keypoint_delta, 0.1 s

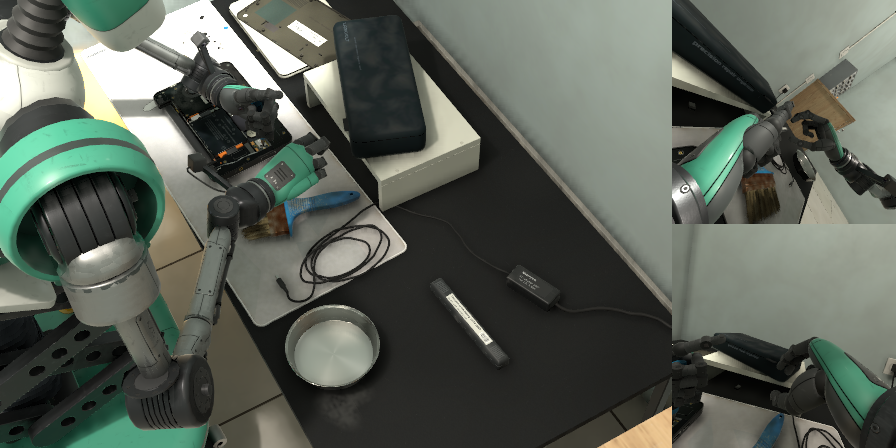R -126 1266 1110, 27 67 69, 73 -61 30, 32, tips 15 23 125, 24 70 125, 6 70 125, -10 40 66, -21 39 59. L -215 1282 1179, 8 -4 -100, -100 2 -8, 0, tips 67 -95 80, 23 -42 59, 5 -41 60, -12 -34 49, -29 -44 57. Camera 1412, -5 79 61, 100 6 0

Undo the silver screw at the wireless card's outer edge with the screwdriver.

R500501501504497501497503498t500500499i500500500l500500500 L490509498544496503543496511t498499500i500497496m500497496r500497499l500499500
